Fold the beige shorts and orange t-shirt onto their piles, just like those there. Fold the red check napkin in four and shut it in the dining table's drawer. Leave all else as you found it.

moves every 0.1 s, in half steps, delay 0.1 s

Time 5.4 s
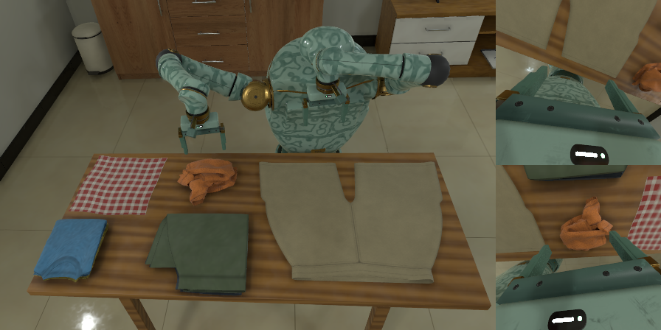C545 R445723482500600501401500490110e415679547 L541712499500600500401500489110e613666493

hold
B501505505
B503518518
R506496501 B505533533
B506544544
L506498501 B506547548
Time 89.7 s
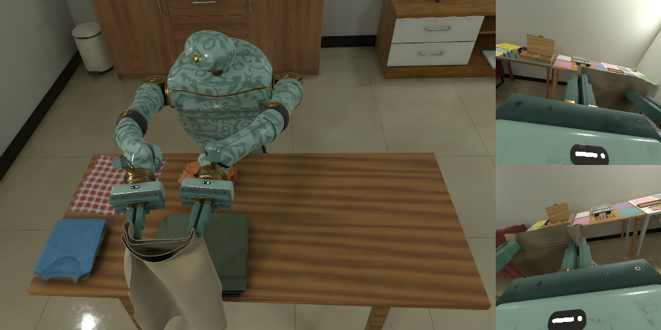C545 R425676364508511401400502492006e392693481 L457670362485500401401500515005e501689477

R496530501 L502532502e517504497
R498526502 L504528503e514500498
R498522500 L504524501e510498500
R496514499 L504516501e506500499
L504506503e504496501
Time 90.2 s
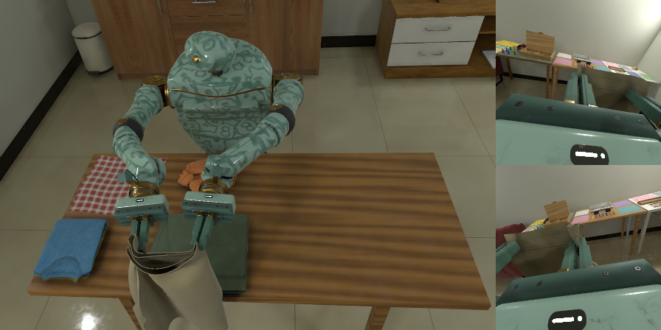C545 R425685363508510401400502492006e389699480 L457679361485500401401500515005e504690476

R497498504 Le502500498
hold
hold
R498500514 L504500513
R500500526502502500500 L505502527502500500500
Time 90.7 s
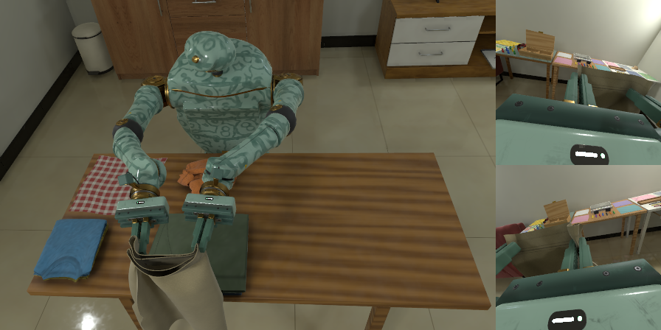C545 R425686363508510401400502492006e388699480 L457680361485500401401500515005e505690476

R500502538 L508504538504500501500
R502504545504500501500 L508506546
R502504549504500501500e454502508 L508506550504498499500
R503504551e458500509 L510506550
R503504551504502503500 L509506552504500501500
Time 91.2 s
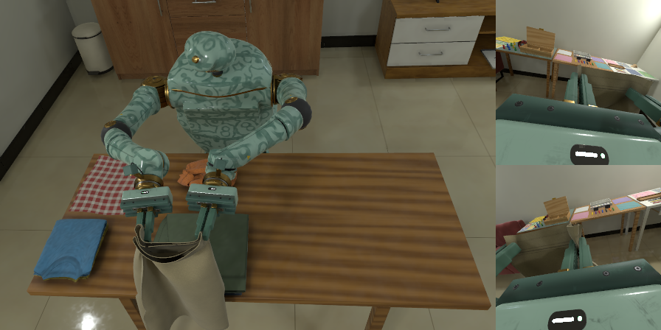C545 R426688375508513401400502492006e375701482 L458682373485503401401499515005e519683478

R504504549 L510506550504500501500e533464520
R504504549504500501500 L512506549e527460523
R504502549504500501500 L510504550504498499500e525464522
R504502549504502501500 L512506551506498499500e521466522
R505500552504502501500 L512504551506498501500e523470522
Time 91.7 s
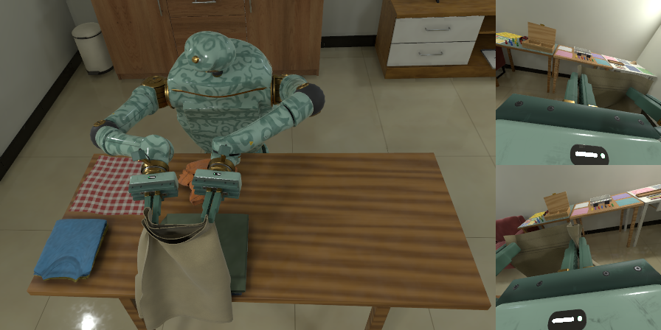C545 R428690387508516402400501492006e369702484 L459684385485505401401498515005e526676482

R505502552506502501500 L512506551506500501500e521474520
R506500550506502501500 L512504551506500501500e523476520
R506500550506502501500 L512502551506498499500e523480520
R506500550508502501500 L512504551508498499500e521480520
R506500550508502501500 L512504551508500501500
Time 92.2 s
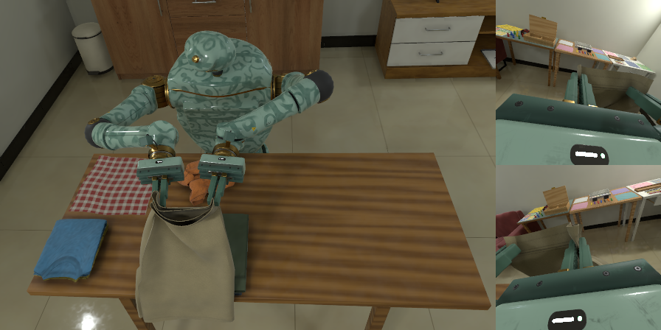C545 R430691401508521403400501492006e363701486 L462686399484511402401496515005e533668489

R507496552506502501500 L514502551506500501500
R507498552506502501500 L514504551506498499500
R508500550508502501500 L514504549508498499500
R508500550508502503500 L512504549508500501500
R510498550508502503500 L514504549508500501500
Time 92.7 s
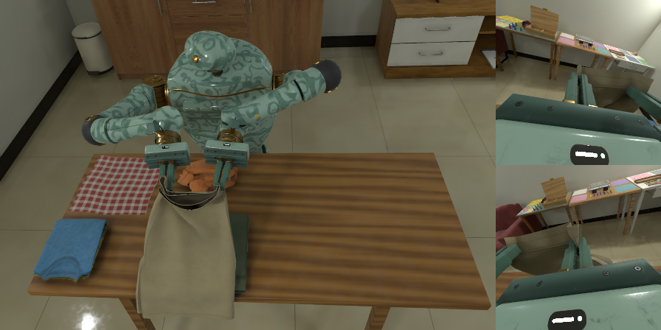C545 R432692415507528404400500492006e362699487 L464687412484517403401494515005e539664494

R508500550508502501500e499476506 L514506551508498499500
R507500552510502500500 L512508551510498500500
R507502552514502500500 L512508551514500500500
R509504552516502501500 L512508551514500498500e522496516
R509506552514502500500 L514510551514500498500e523504510
